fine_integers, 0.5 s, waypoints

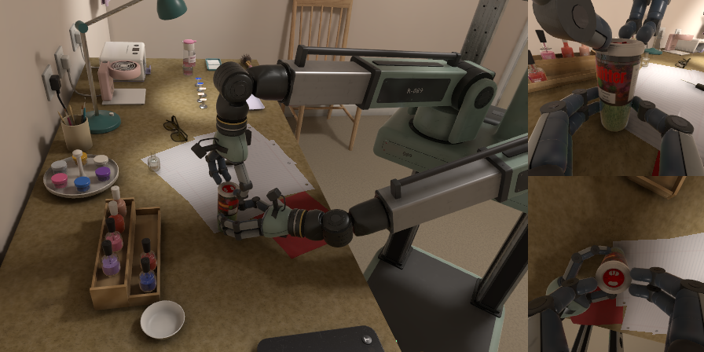R 538 -481 114, 0 0 -100, -35 -94 0, 39, tips 0 -32 130, 12 25 130, -12 24 131. L 539 -473 44, 22 -95 -22, -97 -22 0, 39, tips 0 28 145, 12 -28 146, -12 -28 146. Camera 1099 -67 656, -70 -41 -58, -55 83 8
53809,-48069,11361,30889,-5538,-14,3918,0,-3205,13019,1152,2489,13041,-1152,2357,13055,53858,-47311,4360,15570,-12391,12371,3883,0,2808,14462,1152,-2797,14625,-1152,-2772,14620

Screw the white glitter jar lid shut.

53854,-48055,11194,29711,-10162,-15,2474,0,-1309,12183,1151,788,12250,-1151,770,12353,53883,-47389,4415,15569,-12395,12397,2427,0,-325,13200,1152,-249,13745,-1151,-176,13723
